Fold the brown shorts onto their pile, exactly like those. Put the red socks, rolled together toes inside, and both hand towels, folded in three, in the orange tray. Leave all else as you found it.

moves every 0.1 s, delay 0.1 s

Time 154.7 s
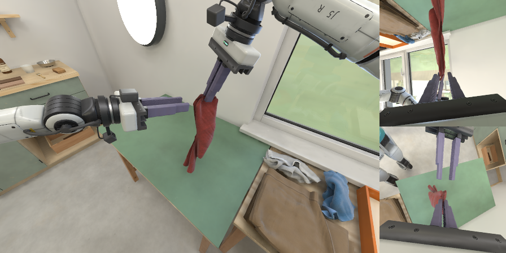C541 R510556346471594515464475590005e585521295 L493555339585521548450505586032e371537267 E500541

L502502501500500500505
L505503502500500500516
L508504504
L511505505500500500520
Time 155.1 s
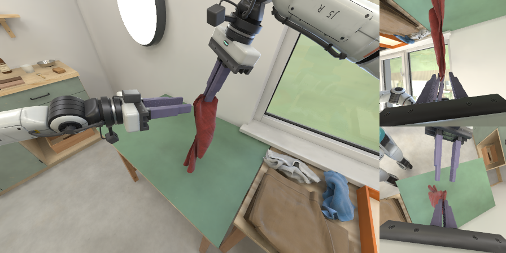C541 R510556346471594515464475590005e585521295 L495556340585521548450505586048e372539269 E500541

L514506507
L516507508499500500500
L517507508499501500500
L517506508499502499500
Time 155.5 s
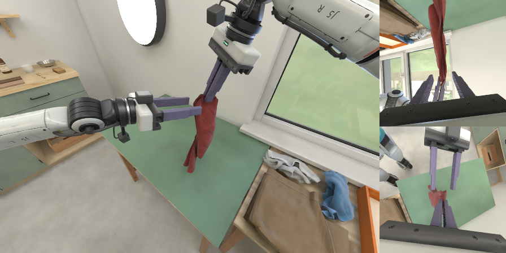C541 R510556346471594515464475590005e585521295 L501559342586521547450506587060e376543274 E500541

L517505508499502499500
L518505508498501500500
R500500500500499500500 L518505508498501500500
L517504509499502499500e515494514
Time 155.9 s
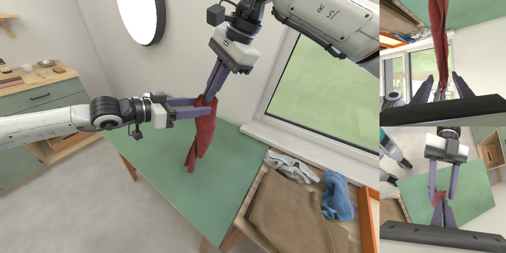C541 R510556346471594515464475590005e585521295 L509561346587522545453508588060e382545281 E500541

L517504509499502499500e516489514
L517504508498501499500e517488514
L516503507e515488512
L513502507499501500500e513492510
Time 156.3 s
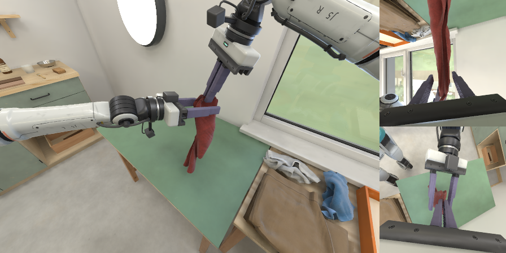C541 R510556346471594515464475590005e585521295 L517564350588521542455511589060e389541287 E500541

L510501505e510495507
L506501503e506497504
L503501502500500500500e503498502
Le502499501
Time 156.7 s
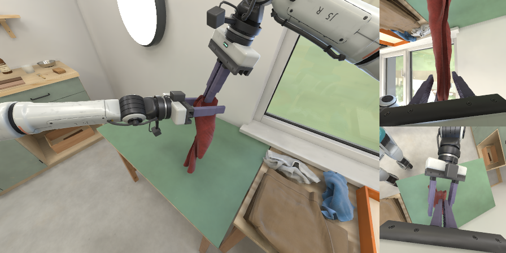C541 R510556346471594515464475590005e585522295 L520565352589521541456512589060e394539290 E500541

hold
hold
hold
hold
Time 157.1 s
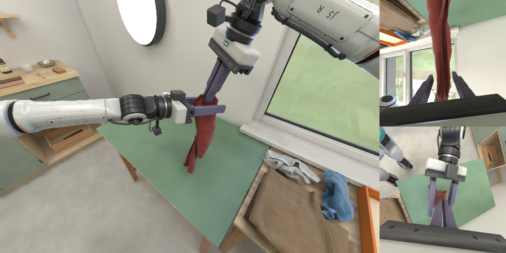C541 R510556346471594515464475590005e585522295 L521564352589521541456512589060e395538291 E500541

hold
L500500499
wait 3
L500500500500500500485
hold
hold
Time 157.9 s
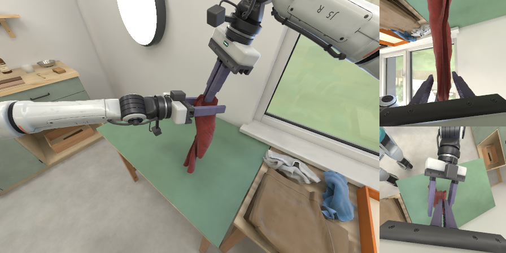C541 R510556346471594515464475590005e585521295 L521564351589521541456512589060e394538290 E500541

hold
hold
hold
L500500500500500500485
hold
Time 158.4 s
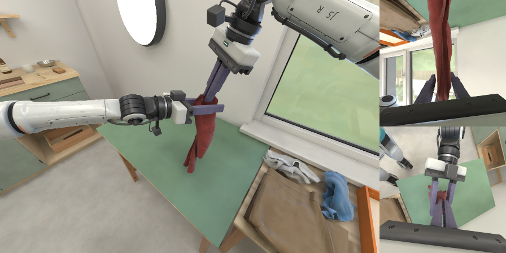C541 R510556346471594515464475590005e585521295 L521564351589521541456512589035e394538290 E500541

hold
hold
L500500500500500500485
hold
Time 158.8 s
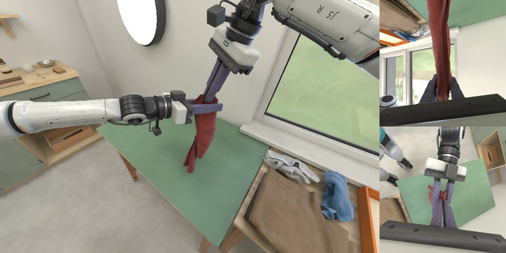C541 R510556346471594515464475590005e585521295 L521564351589521541456512589020e394538290 E500541

hold
hold
L500500500500500500485
hold
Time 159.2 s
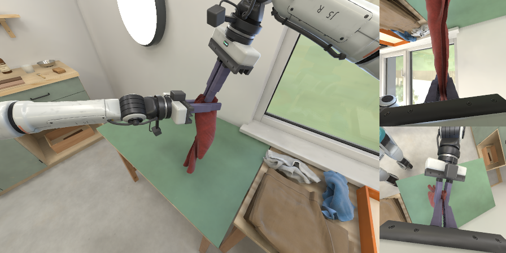C541 R510556347471594515464474590005e585521295 L521564351589521541456512589005e394538290 E500541

hold
hold
hold
hold
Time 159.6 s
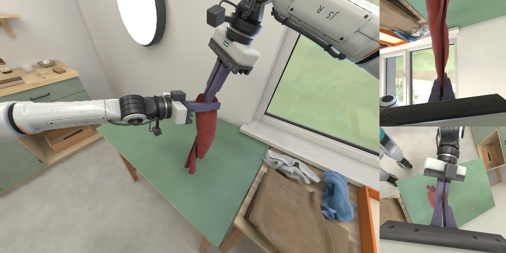C541 R510556347471594515464475590005e585521295 L521564351589521541456512589005e394538290 E500541

hold
hold
hold
hold
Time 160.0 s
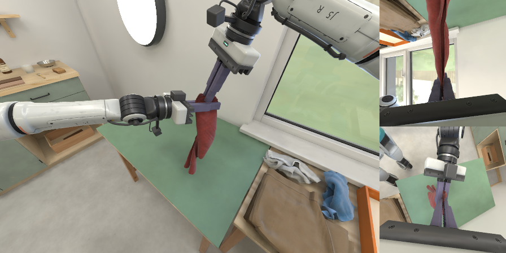C541 R510556347471594515464475590005e585521295 L521564351589521541456511589005e394539290 E500541

hold
hold
hold
hold
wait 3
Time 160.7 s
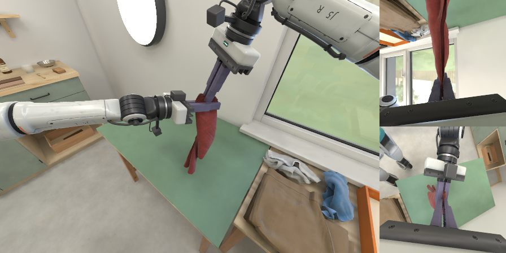C541 R510556347471594515464475590005e585521295 L521564351589521541456511589005e394539290 E500541

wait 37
R501500499500500500510
R501500499500500500503
R500500499500499499512
R500499499
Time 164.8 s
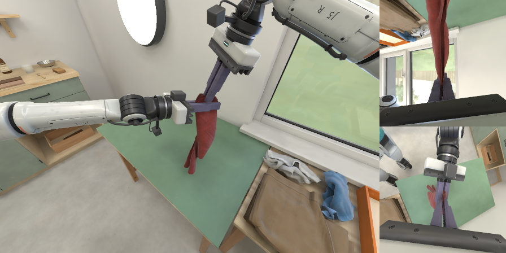C541 R510556346471594515464474590013e585522295 L521564351589521541456512589005e394539290 E500541

R500498500500500500519
R501498500
R502496499500500500537
R502492500
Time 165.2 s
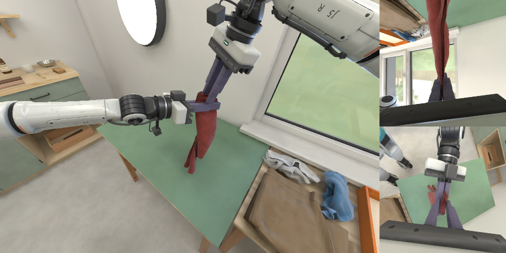C541 R510555346471595515464475590032e585521295 L521564351589521541456512589005e394538290 E500541

R503484501500500500512
R506474503
R510472505500500500512
R512477506
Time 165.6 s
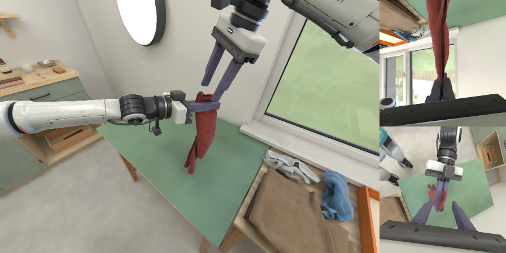C541 R512548347471595515464475590060e584518294 L521564351589521541456512589005e394538290 E500541

R516486507500500500509 L500500500
R523493508
R532497510500500500510
R540498511
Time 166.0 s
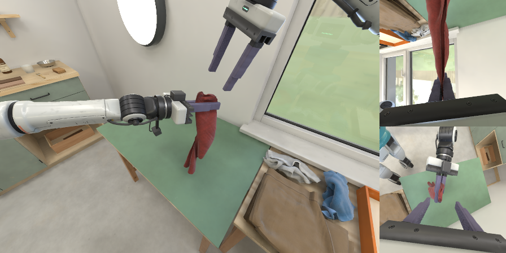C541 R519541350471594515464475590081e585515293 L521564351589521541456512589005e394538290 E500541

R542499512500500500506
R540500511
R534500509500500499503
R527500507
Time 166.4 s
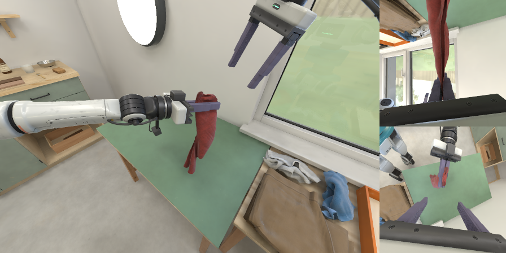C541 R539540355471594515463474590100e592516290 L521564351589521541456512589005e394538290 E500541

R517500505
R507500502500501500500
hold
R500500500
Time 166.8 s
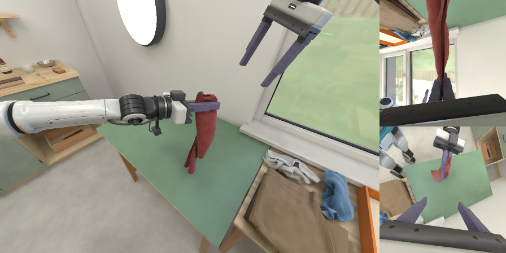C541 R545540357471595515464475590100e593516289 L520564351589521541456512589005e394538290 E500541

hold
L500500500498500499500
L501500500496500498500
L501500499494499496500
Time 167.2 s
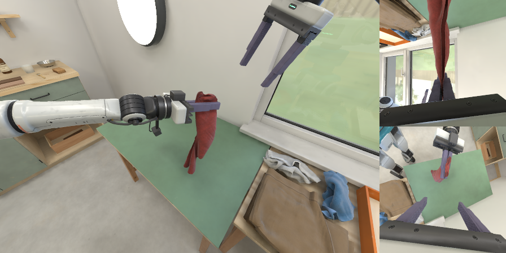C541 R545540357471595515464475590100e593516289 L521564352589521540456515589005e395537291 E500541

L501499498491498495500e499511499
L501499499488498493500
L502499499486498492500
L503499499485497491500
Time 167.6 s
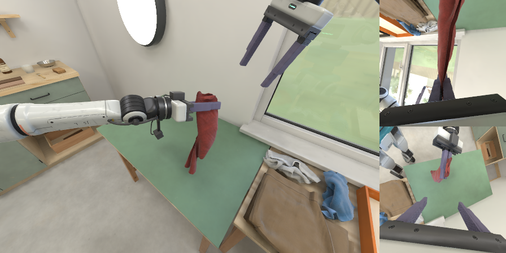C541 R545541357471595515464475590100e593516289 L521564351590519540456531584005e394540290 E500541

L502499498484497490500
L501500499484497490500
L501499499484497491500
L502499499484497491500
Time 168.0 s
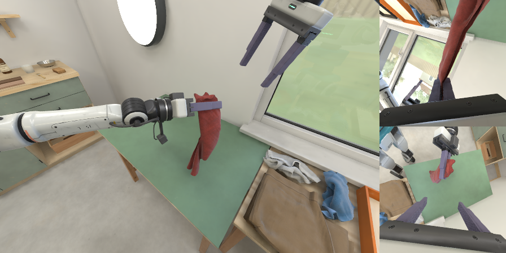C541 R545541357471595515464475590100e593516289 L522564350590516540459559569005e394547290 E500541

L501499499484498491500
L501499499484498490500
L500498500484497491500
L501499499484498491500
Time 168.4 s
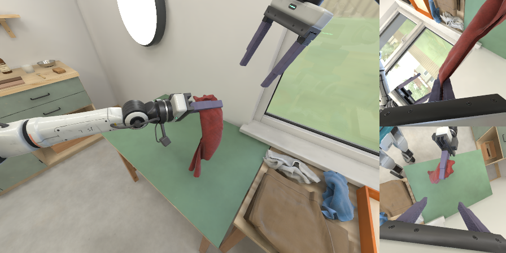C541 R545541357471595515464475590100e593516289 L522563350591513540466578553004e394550289 E500541

L501499500484498490500
L500499500484498491500
L500499500484498491500
L500499500484498491500
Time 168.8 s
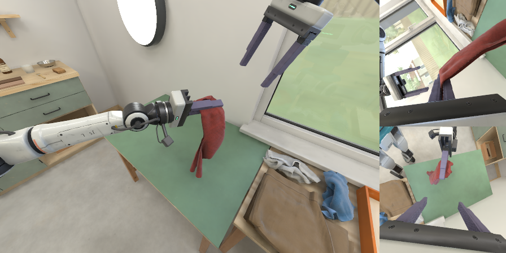C541 R545541357471595515464475590100e593516289 L523563350591510540476592531004e394555288 E500541

L500500500484498491500
L499499500484498490500
L499499500484498490500
L499499501484498491500
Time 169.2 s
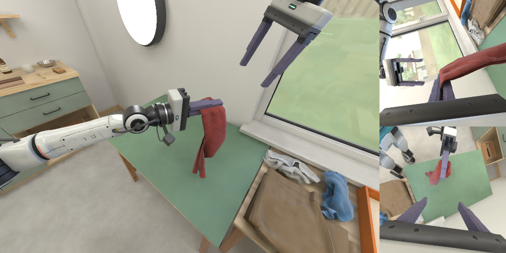C541 R545541357471595515464475590100e593516289 L522562350591506540491600504004e395561287 E500541

L499499501484498491500
L499499501484499490500
L499499501484499490500e501512496
L498499501485498492500
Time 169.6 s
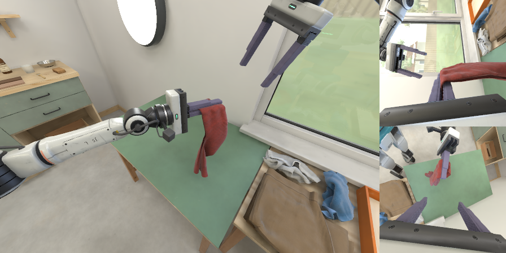C541 R545541357471595515464475590100e593516289 L522562351591504541504598482004e395565286 E500541

L498500501488499493500
L499500501490499494500
L499500501492499495500
L500500500495500497500
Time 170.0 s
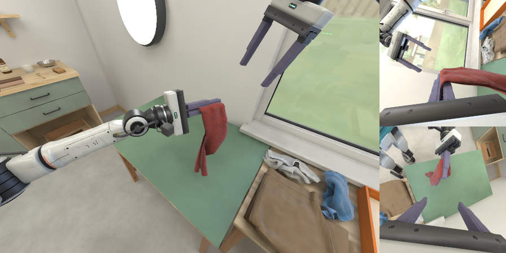C541 R545540357471595515464475590100e593516289 L521562351591502542515592464004e396569284 E500541

hold
hold
hold
hold
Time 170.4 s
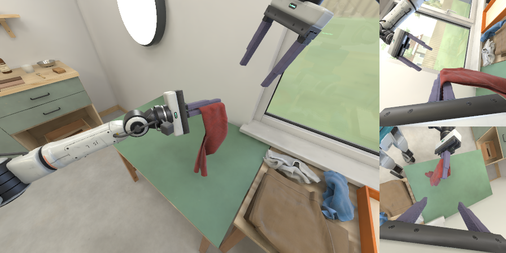C541 R545540357471595515464475590100e593516289 L521562351591502542516591463004e396569284 E500541

hold
hold
L501499499498500498500
L502498499495500496500
L503497498493500494500
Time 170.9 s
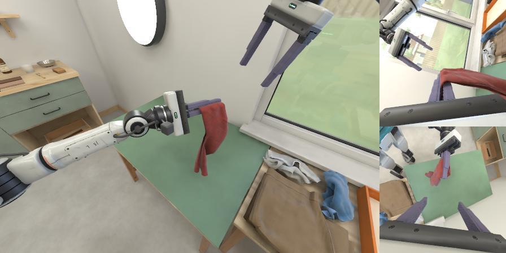C541 R545540357471595515464475590100e593516289 L522561351591501542518590460004e396570284 E500541

L504496497491500492500
L505496497489500490500
L505495497488500488500
L504495497487500487500
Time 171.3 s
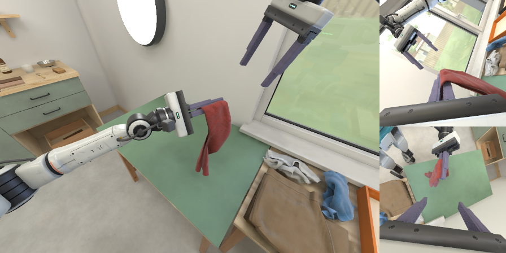C541 R545540357471595515464475590100e593516289 L523560350591495542528581448004e398573283 E500541

L503494498487501487500
L502495499487501488500
L502495499487500488500e508516494
L501495500486500488500e510520491
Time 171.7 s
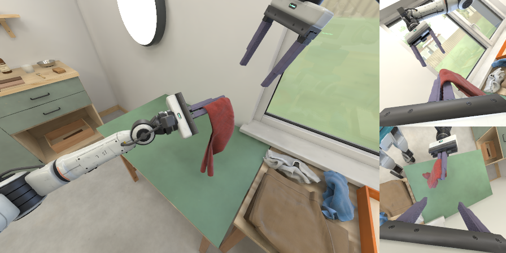C541 R545540357471595515464475590100e593516289 L525557349589487543541562433004e401578282 E500541

L499496501486501487500e510518491
L499496501487501487500e509516491
L498497502487500487500e510517490
L497496501487500487500
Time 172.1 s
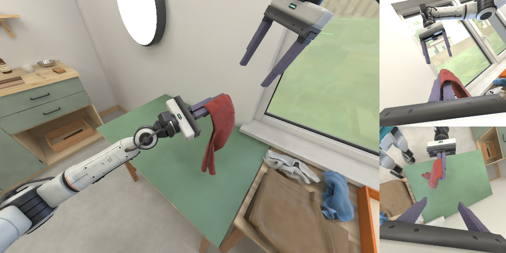C541 R545540357471595515464475590100e593516289 L525555349586478546551535421004e406588277 E500541

L496497502487500487500e509515490
L495497503487501487500e509515490
L495499503487501488500e510515489
L496500503488501490500e510513490
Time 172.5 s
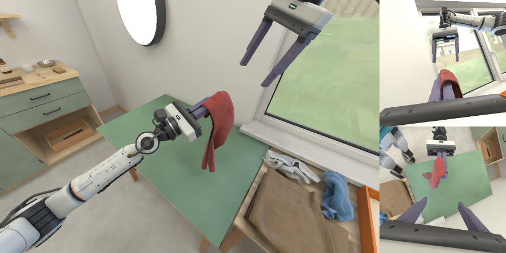C541 R545540357471595515464475590100e593516289 L523554350582472550554511417004e409593274 E500541

L498500501489502492500e508509493
L499500501490503493500
L500500501491503493500e509508494
L500500500491503494500e514512491
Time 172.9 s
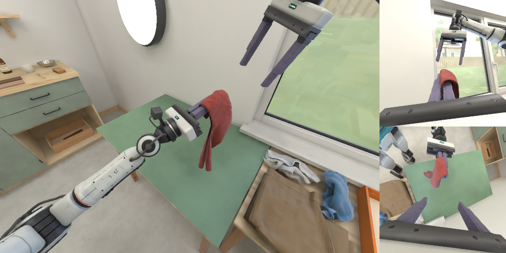C541 R545540357471595515464475590100e593516289 L522554350580470552551489415004e413598270 E500541

L500500499490504494500
L500500500490504494500
L500501501491503494500
L500500500491503494500
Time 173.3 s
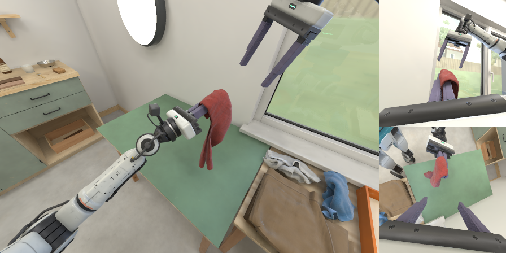C541 R545540357471595515464475590100e593516289 L522554350580471552545472415004e416601268 E500541

L500500500491503494500
L500500500491503494500
L500500500490504494500
L500500500490504494500
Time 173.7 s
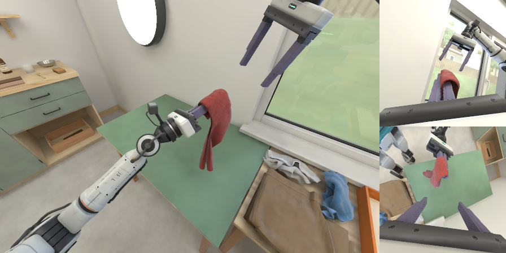C541 R545540357471595515464475590100e593516289 L522554350580470552538459417004e417602267 E500541

L500500500491503494500
L500500500491503494500
L500500500491503494500
L500500500491504494500
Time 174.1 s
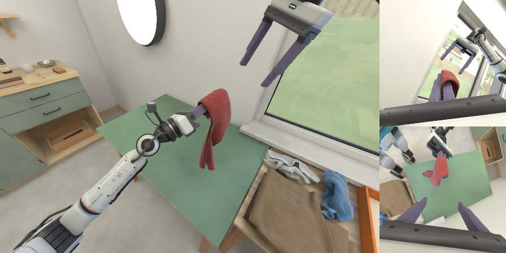C541 R545540357471595515464475590100e593516289 L522554350580470552528443423004e419603266 E500541

L500500500491504494500e506504497
L500500501491503495500
L500500500493502496500
L500500500495501497500
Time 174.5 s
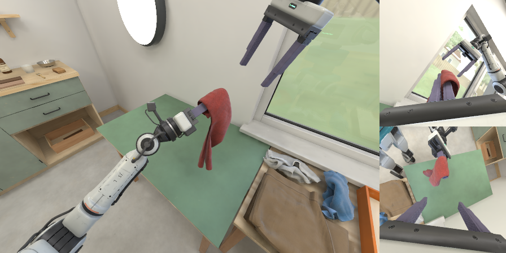C541 R545540357471595515464475590100e593516289 L522554350581471552520432430004e421604265 E500541

L500500500496501497500
hold
hold
hold
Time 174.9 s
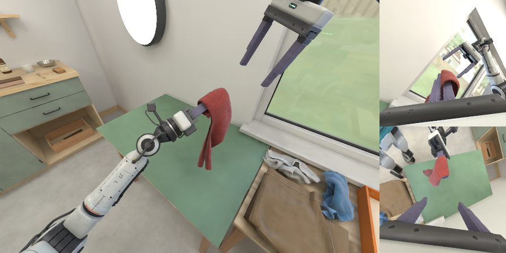C541 R545540357471595515464475590100e593516289 L522554350580470552518429432004e421604264 E500541

hold
hold
hold
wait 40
L502499499497502499500
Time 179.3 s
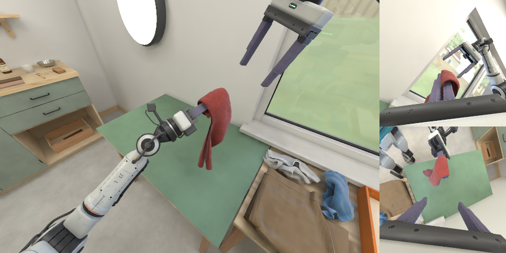C541 R545540357471595515464475590100e593516289 L522554350580470552518429432004e421604264 E500541

L505498497495504498500
L508497495493506497500
L509498495491507497500
L509498494488508496500
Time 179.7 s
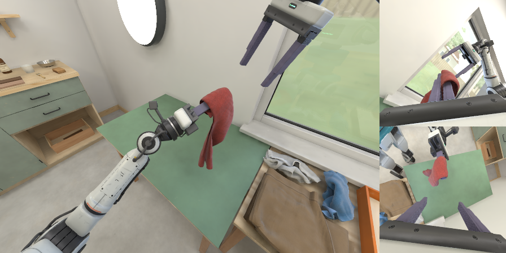C541 R545540357471595515464475590100e593516289 L525553349583472548510422438004e423604266 E500541

L509499494485509496500
L508501494484509496500
L506502496484508497500
L504503498484507497500
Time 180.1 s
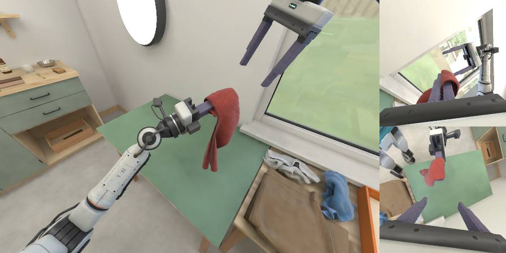C541 R545540357471595515464475590100e593516289 L528553346587477543499411455004e424603267 E500541

L501505499483506497500
L498506501482505497500
L496506502482504497500
L494507504482503497500
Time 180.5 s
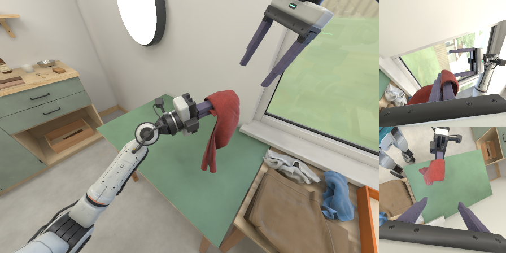C541 R545540357471595515464475590100e593516289 L528556346590485541491402484004e424602269 E500541

L492507506482502497500
L490506506484501498500
L491505506487500498500
L492503505490500498500
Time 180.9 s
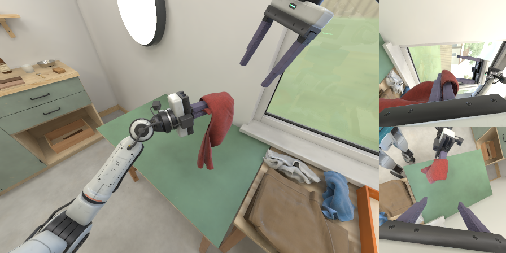C541 R545540357471595515464475590100e593516289 L525558349591491542488401505004e423601269 E500541

L494503504492500498500
hold
hold
L500500500
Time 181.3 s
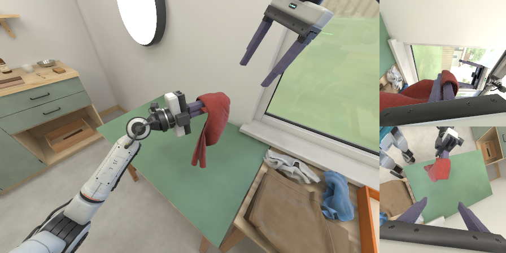C541 R545540357471595515464475590100e593516289 L523559350590493542486402514004e422601269 E500541

hold
hold
hold
hold
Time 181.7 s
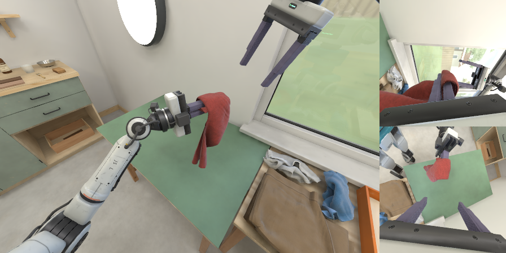C541 R545540357471595515464475590100e593516289 L523559350590493542486402514004e422601269 E500541

hold
L500500500499500500500
hold
hold
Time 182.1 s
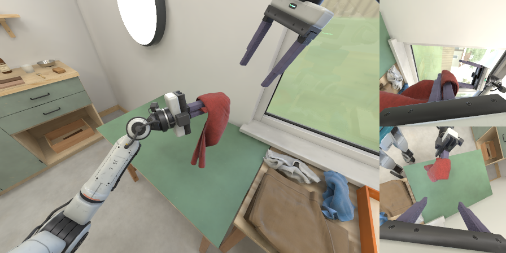C541 R545540357471595515464475590100e593516289 L523559350590493542486402515004e422601269 E500541

hold
hold
hold
hold
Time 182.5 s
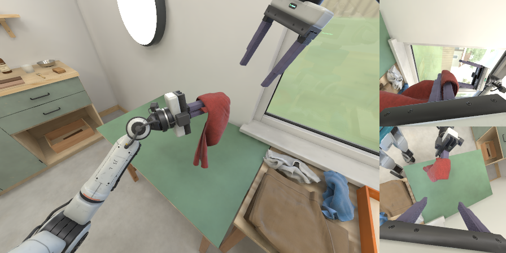C541 R545540357471595515464475590100e593516289 L523559350590493542486402515004e422601269 E500541

hold
hold
hold
hold
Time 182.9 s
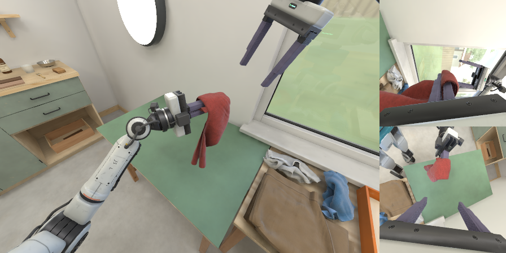C541 R545540357471595515464475590100e593516289 L523559350590493542486402515004e422601269 E500541

hold
hold
hold
hold
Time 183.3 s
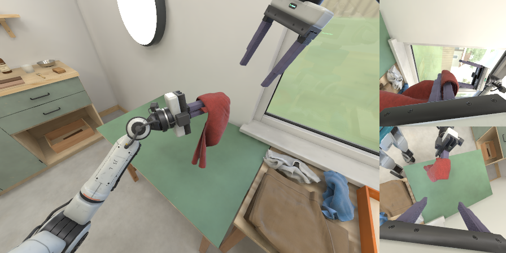C541 R545540357471595515464475590100e593516289 L523559350590493542486402515004e422601269 E500541

hold
hold
hold
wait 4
L501499499499500500500
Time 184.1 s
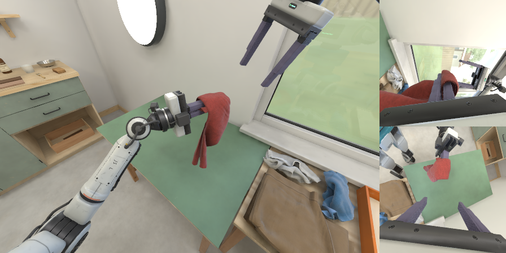C541 R545540357471595515464475590100e593516289 L523559350590493542486402515004e422601269 E500541

L505496497497502499500e497496505
L509493495494503497500e493490510
L512493493490504496500e489486513
L514492491487505496500e486482517
